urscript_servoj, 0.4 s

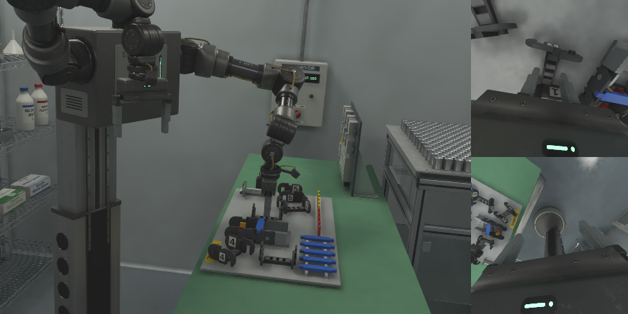R joints 131 41 -110 135 -74 27 -158, 390 -260 408, 1 0 -100, -33 -94 0, 110. L joints 78 46 -119 109 -57 -19 -3, 410 325 50, 0 0 -100, 47 -88 0, 40. Torso joints 931. Base. Camera 1267 -1162 687, -54 80 -26, 82 57 6
servoj([2.2877, 0.7192, -1.9179, 2.3567, -1.2912, 0.4682, -2.7615]) # right
rq_move(0) # right
servoj([1.3614, 0.7953, -2.0701, 1.8955, -0.9870, -0.3345, -0.0473]) # left
rq_move(163) # left
set_torso([0.931])
set_base([0.000, 0.000, 0.0000])

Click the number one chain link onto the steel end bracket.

servoj([2.2873, 0.7197, -1.9182, 2.3564, -1.2913, 0.4679, -2.7624]) # right
servoj([1.3057, 0.7760, -2.0729, 1.8282, -0.9383, -0.3452, -0.0909]) # left
